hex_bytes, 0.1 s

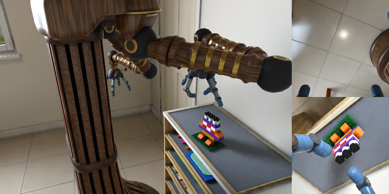R 243 494 1059, 0 100 0, 90 0 43, 45, tips 0 -32 163, 146 0 158, 0 32 163, -146 0 158. L -277 753 1807, 0 100 -1, 99 0 -11, 195, tips 0 110 179, 110 0 179, 0 -110 179, -110 0 179. Base. Camera 767, -2 42 91, 100 4 0

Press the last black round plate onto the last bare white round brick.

done
